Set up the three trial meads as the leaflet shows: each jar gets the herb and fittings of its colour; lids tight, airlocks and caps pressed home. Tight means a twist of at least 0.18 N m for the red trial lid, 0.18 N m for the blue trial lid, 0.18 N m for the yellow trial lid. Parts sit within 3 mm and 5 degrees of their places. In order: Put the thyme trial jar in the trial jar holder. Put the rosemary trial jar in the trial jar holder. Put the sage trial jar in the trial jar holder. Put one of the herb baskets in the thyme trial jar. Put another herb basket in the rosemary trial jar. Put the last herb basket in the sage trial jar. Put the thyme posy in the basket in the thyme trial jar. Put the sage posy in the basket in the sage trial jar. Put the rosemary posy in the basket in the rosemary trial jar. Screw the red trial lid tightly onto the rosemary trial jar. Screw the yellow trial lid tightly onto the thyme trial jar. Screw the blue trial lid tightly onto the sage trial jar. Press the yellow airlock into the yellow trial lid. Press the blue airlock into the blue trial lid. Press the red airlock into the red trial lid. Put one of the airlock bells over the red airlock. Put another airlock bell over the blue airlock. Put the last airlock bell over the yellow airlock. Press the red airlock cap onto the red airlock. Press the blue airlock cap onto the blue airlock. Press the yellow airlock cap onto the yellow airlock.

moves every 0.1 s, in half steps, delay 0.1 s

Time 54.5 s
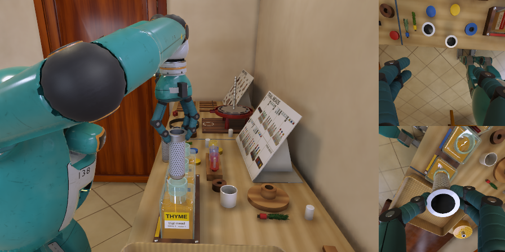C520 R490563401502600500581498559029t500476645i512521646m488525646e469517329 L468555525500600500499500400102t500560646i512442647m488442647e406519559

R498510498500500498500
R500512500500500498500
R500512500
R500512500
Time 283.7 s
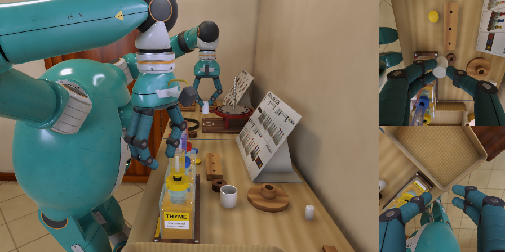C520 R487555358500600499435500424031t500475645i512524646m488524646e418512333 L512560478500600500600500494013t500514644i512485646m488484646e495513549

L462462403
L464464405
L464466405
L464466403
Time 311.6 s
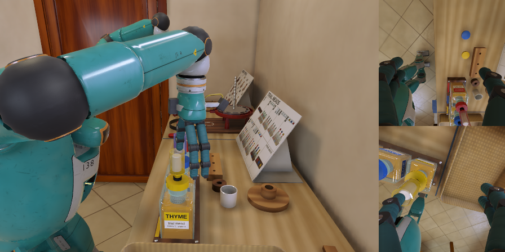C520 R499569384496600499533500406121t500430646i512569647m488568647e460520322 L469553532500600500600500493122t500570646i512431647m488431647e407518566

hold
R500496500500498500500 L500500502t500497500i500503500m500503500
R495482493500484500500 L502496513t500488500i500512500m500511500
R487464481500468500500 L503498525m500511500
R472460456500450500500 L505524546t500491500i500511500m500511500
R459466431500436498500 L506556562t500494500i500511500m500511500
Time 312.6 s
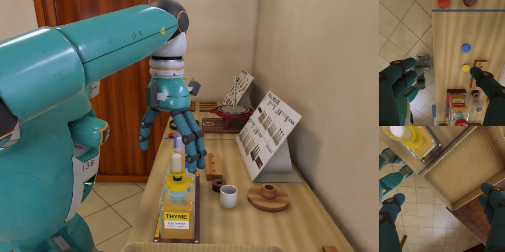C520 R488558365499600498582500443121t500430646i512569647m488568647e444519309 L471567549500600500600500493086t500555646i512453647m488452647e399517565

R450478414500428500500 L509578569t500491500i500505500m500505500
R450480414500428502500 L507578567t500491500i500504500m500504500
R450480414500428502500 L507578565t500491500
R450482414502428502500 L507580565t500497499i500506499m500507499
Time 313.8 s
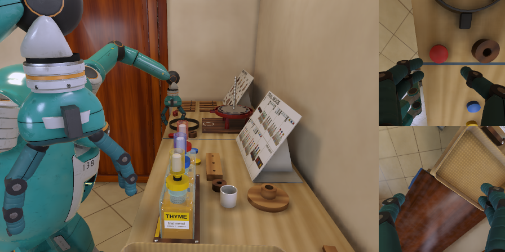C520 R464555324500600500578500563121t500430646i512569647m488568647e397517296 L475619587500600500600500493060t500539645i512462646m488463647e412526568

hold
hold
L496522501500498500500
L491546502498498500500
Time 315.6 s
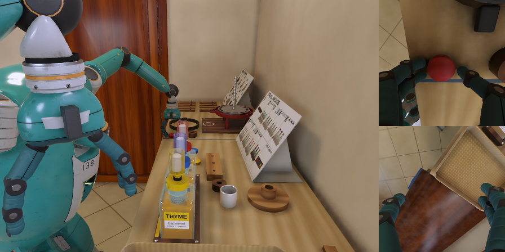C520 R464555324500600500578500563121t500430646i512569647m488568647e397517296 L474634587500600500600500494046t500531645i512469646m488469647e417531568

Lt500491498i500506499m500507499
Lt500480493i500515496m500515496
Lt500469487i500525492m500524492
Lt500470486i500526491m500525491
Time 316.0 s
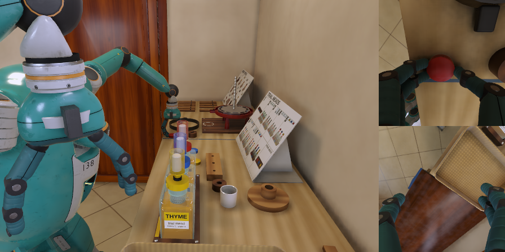C520 R464555324500600500578500563121t500430646i512569647m488568647e397517296 L474634587500600500600500494037t500526645i512472646m488473646e417531568

L500486498t500470486i500526491m500526491
L501460494t500471487m500525491
L506440473t500471488i500526492
L510436439
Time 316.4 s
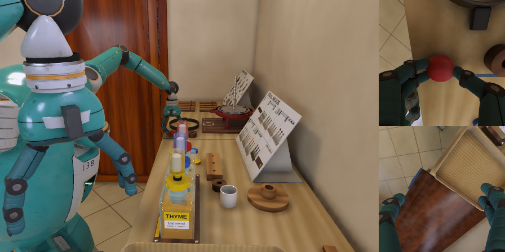C520 R464555324500600500578500563121t500430646i512569647m488568647e397517296 L474628586500600500600500494035t500525644i512472646m488474646e415529568

L513440417
L515444407
L513446405500500502500t500472489i500525492m500524492
L515446405
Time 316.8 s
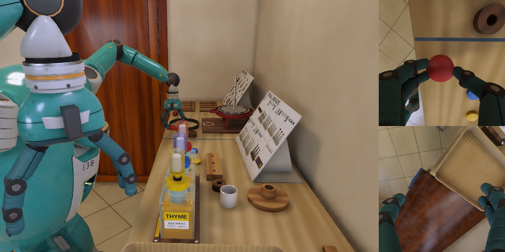C520 R464555324500600500578500563121t500430646i512569647m488568647e397517296 L477614565500600500600500494035t500525644i512472646m488474646e410523567

L515448405
L515450405t500473489i500524492m500523492
L513450405
L513450403
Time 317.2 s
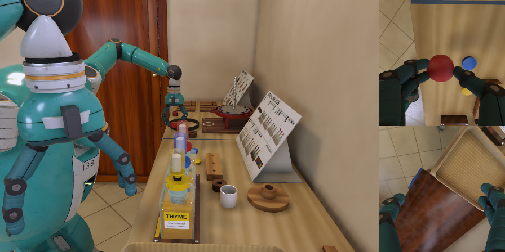C520 R464555324500600500578500563121t500430646i512569647m488568647e397517296 L481602545500600500600500494035t500526645i512473646m488474646e413523567

L515450403
L515450403
L515450405
L515450405e565508482
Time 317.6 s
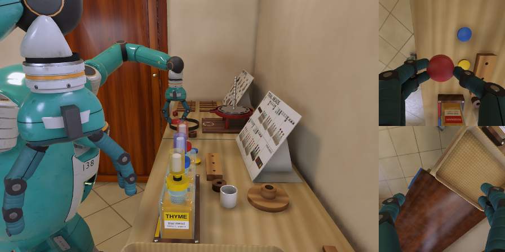C520 R464555324500600500578500563121t500430646i512569647m488568647e397517296 L484593526500600500600500494035t500526645i512473646m488474646e420525566

L513452403e572502476
L513452403
L515452405
L515454405
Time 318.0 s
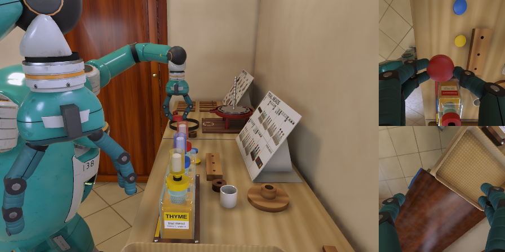C520 R464554324500600500578500563121t500430646i512569647m488568647e397517296 L487582505500600500600500494035t500526645i512473646m488474646e436526562

L515452403
L516450401500500500500
L514452401
L513454403e568478424
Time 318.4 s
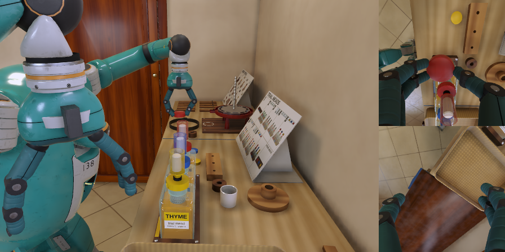C520 R464555324500600500578500563121t500430646i512569647m488568647e398517296 L491570481500600500600500494035t500526645i512473646m488474646e458525546

L515458403e561474418
L514460399
L511478413
L508504440500500500500t500474490m500522493
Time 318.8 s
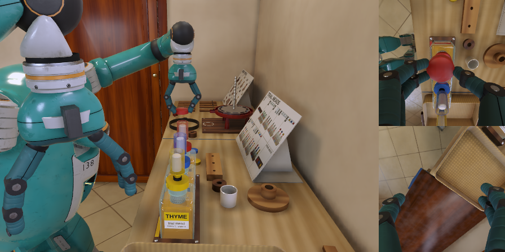C520 R464555324500600500578500563121t500430646i512569647m488568647e397517296 L493562462500600500600500494035t500526645i512473646m488474646e468521532

L506516471
L502510490
hold
hold
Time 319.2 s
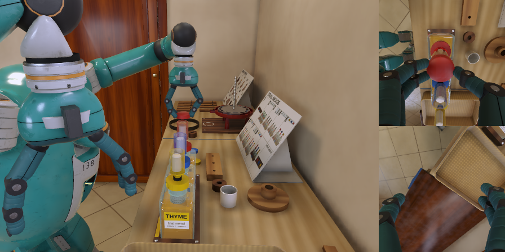C520 R464555324500600500578500563121t500430646i512569647m488568647e397517296 L494564456500600500600500494036t500526645i512473646m488474646e472521525

hold
L500502500
L500504500
L500508500
L500510500
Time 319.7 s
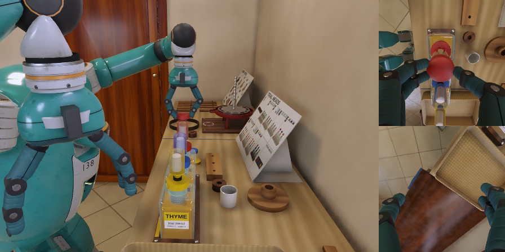C520 R464555324500600500578500563121t500430646i512569647m488568647e397517296 L494565456500600500600500494036t500526645i512473646m488474646e472521525

L500512502
L498510502
L500510500
L500512500
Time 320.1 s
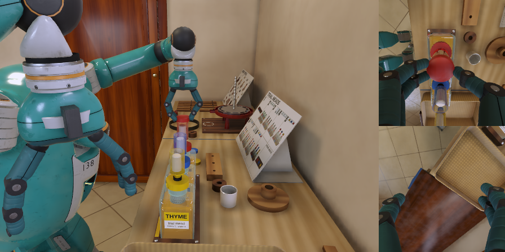C520 R464555324500600500578500563121t500430646i512569647m488568647e397517296 L494567456500600500600500494036t500526645i512473646m488474646e472523526

L500512500
L500512500
L500514500
L500514500
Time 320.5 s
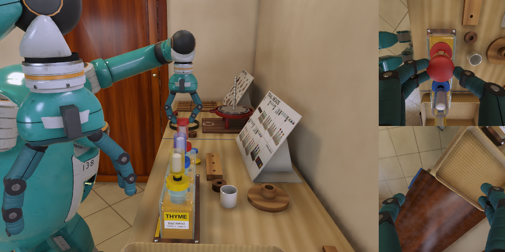C520 R464555324500600500578500563121t500430646i512569647m488568647e397517296 L494570456500600500600500494036t500526645i512473646m488474646e472523526

L500510500
L502514500
L502516500
hold
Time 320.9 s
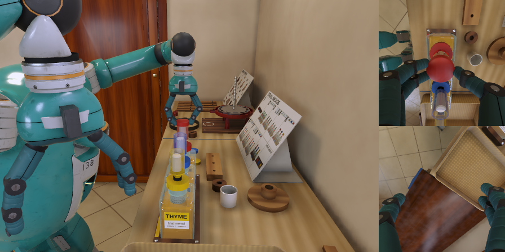C520 R464555324500600500578500563121t500430646i512569647m488568647e397517296 L494571456500600500600500494035t500526645i512473646m488474646e473524526

L502500500
hold
hold
hold
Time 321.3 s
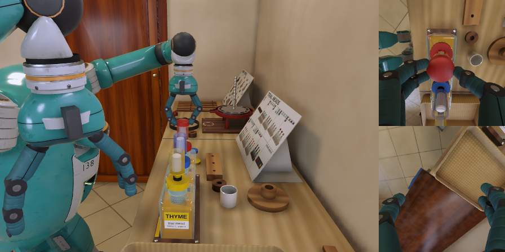C520 R464555324500600500578500563121t500430646i512569647m488568647e398517296 L494571456499600500600501494035t500526645i512473646m488474646e473524526

hold
hold
L500500500
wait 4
Lt500485495i500514496m500513496
Lt500499500i500501500m500501500
Lt500501500i500499500m500499500
Lt500502500i500497500m500497500
Lt500503500i500497500m500497500
Lt500507500i500493500m500493500
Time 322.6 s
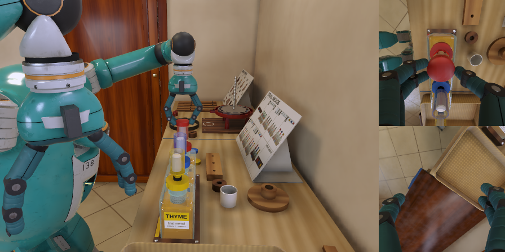C520 R464555324500600500578500563121t500430646i512569647m488568647e397517296 L494570456500600500600500494040t500528645i512471646m488472646e473524526

Lt500510500i500490500m500490500
Li500493500m500492500
hold
hold
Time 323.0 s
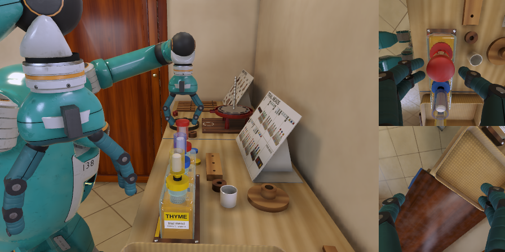C520 R464555324500600500578500563121t500430646i512569647m488568647e397517296 L494571456500600500600500494058t500538645i512462646m488463646e473524526

L502488500
L502464500
L501458515
L503476546
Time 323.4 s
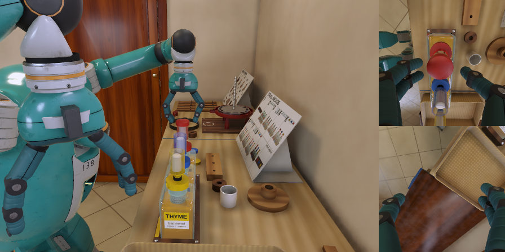C520 R464555324500600500578500563121t500430646i512569647m488568647e397517296 L494566456500600500600500494060t500539645i512462646m488462646e472522526

L510506573
L511530588
L512544594
L511548596
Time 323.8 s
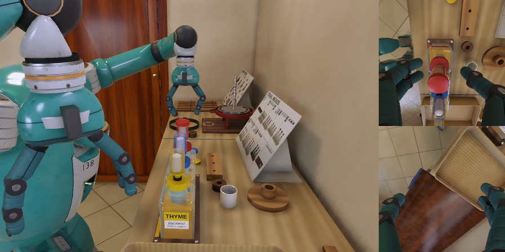C520 R464555324500600500578500563121t500430646i512569647m488568647e397517296 L496568472500600500600500494060t500539645i512462646m488462646e464525540

L509548598
L509548596
L511550596
L511548596e442506545
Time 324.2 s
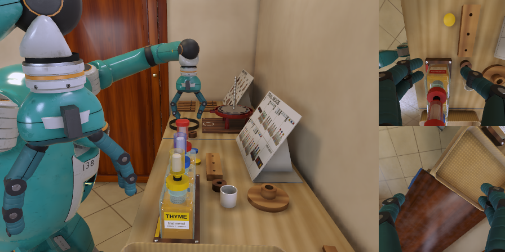C520 R464555324500600500578500563121t500430646i512569647m488568647e397517296 L498579494500600500600500494060t500539645i512462646m488462646e451530553

L511548596500500498500
L512546594
L511548596
L511548596
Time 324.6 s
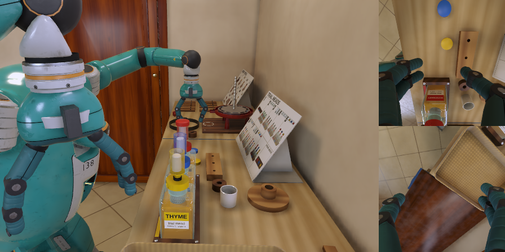C520 R464555324500600500578500563121t500430646i512569647m488568647e397517296 L500588512500600500600500494060t500539645i512462646m488462646e443531559

L509550596
L510552592
L509562577
L507582548
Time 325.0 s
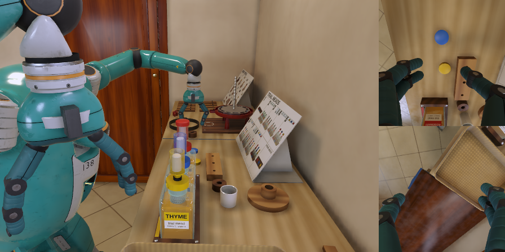C520 R464555324500600500578500563121t500430646i512569647m488568647e397517296 L502599533500600500600500494060t500539645i512462646m488462646e435533563

L504590523
L501576506e511520498
L500552500
L500522500
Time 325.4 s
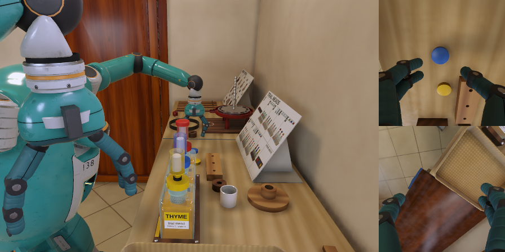C520 R464555324500600500578500563121t500430646i512569647m488568647e397517296 L503618540500600500600500494060t500539645i512462646m488462646e436538563

hold
hold
L498522498
L497546495498498500500
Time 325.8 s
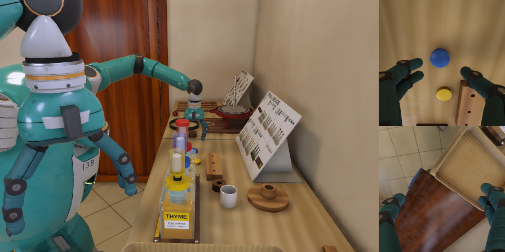C520 R464555324500600500578500563121t500430646i512569647m488568647e397517296 L503620540500600500600500494060t500539645i512462646m488462646e437539563

L496554497
L498544500
L498536500
L500526500
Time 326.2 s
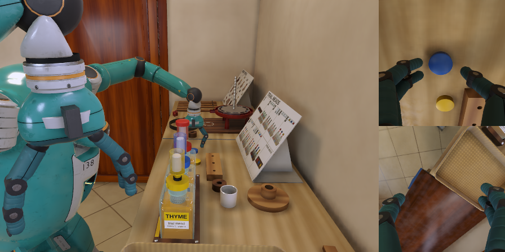C520 R464555324500600500578500563121t500430646i512569647m488568647e397517296 L502629539500600499600500495060t500539645i512462646m488462646e438543563

L500516500
L500510498
hold
L500502500
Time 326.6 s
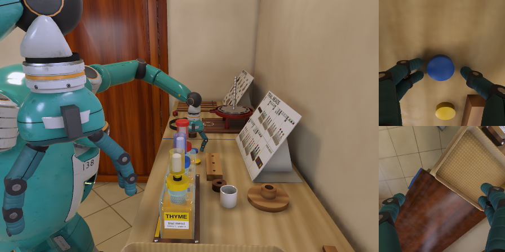C520 R464555324500600500578500563121t500430646i512569647m488568647e397517296 L502634539500600500600500495060t500539645i512462646m488462646e439545563

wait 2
Lt500496500i500504500m500504500
Lt500488500i500512500m500512500
hold
Lt500489500i500512500m500512500
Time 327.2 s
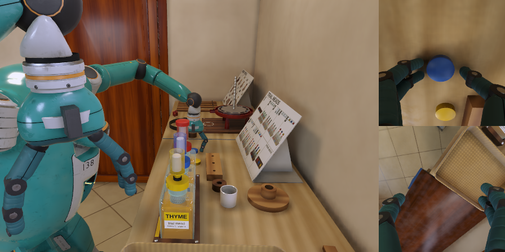C520 R464555324500600500578500563121t500430646i512569647m488568647e397517296 L502634539500600500600500495048t500533645i512468646m488468646e439545563

Lt500493499i500506499m500506499
Lt500481494i500514496m500513496
Lt500470487i500522492m500522492
Lt500469486i500523492m500522492
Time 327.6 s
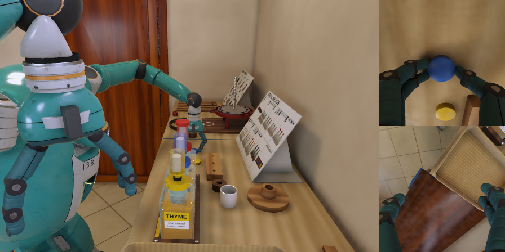C520 R464555324500600500578500563121t500430646i512569647m488568647e397517296 L502634539500600500600500495038t500528645i512473646m488474646e439545563

L500496500t500469487i500524492m500524492
L500472500
L500444500
L501418496
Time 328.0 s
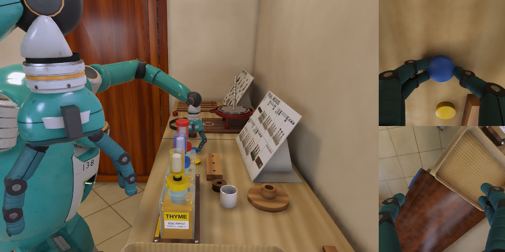C520 R464555324500600500578500563121t500430646i512569647m488568647e397517296 L502630539500600499600499495036t500526644i512473646m488474646e437542563

L498404487
L498402469
L496410450
L495418436
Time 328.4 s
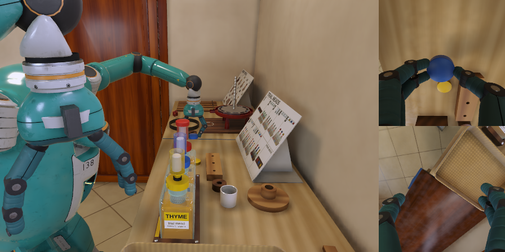C520 R464555324500600500578500563121t500430646i512569647m488568647e397517296 L502612536501600499600499495035t500526644i512473646m488474646e435536564

L493426425e519476487
L494430419
L493434415
L493436413
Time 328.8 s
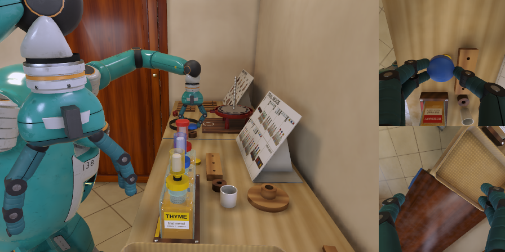C520 R464555324500600500578500563121t500430646i512569647m488568647e398517296 L501595520501600500600499495035t500526644i512473646m488474646e439531561

L493440413
L491440411502502502500t500471488
L491442411
L491444411
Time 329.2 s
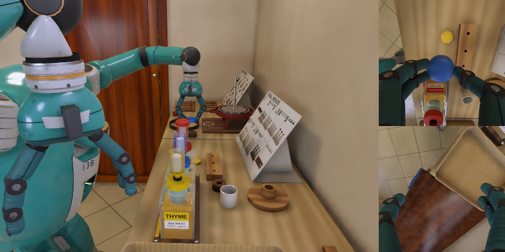C520 R464555324500600500578500563121t500430646i512569647m488568647e397517296 L499580499500600500600500494036t500526644i512473646m488474646e452529553

L491444411
L492444409
L494446409e549472438
L492446407e546468432
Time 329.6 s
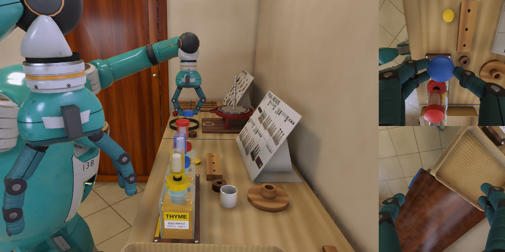C520 R464555324500600500578500563121t500430646i512569647m488568647e397517296 L497569482500600500600500494036t500526644i512473646m488474646e460526544

L492450409e543470427
L492450409e538468424
L490452406e526450420
L491454404e519448418
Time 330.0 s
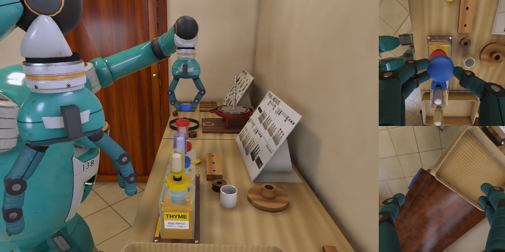C520 R464555324500600500578500563121t500430646i512569647m488568647e398517296 L496558461500600500600500494036t500526644i512473646m488474646e470519528

L491458402
L491468400
L493486403
L495528425
